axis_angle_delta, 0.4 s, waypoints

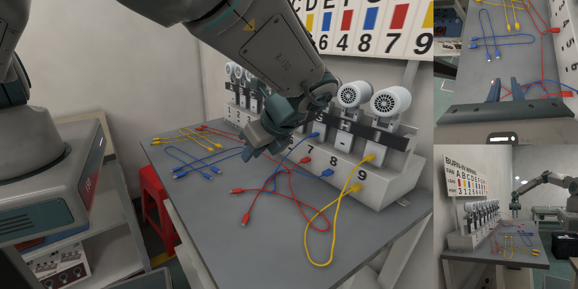R 517 -62 904, -14 55 -82, 97 25 0, 22. Camera 310 -468 1173, 26 85 -46, 94 -32 -7

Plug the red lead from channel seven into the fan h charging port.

position: -2.0 -0.1 -1.3; rotation: -0.01 0.02 1.00 37.5
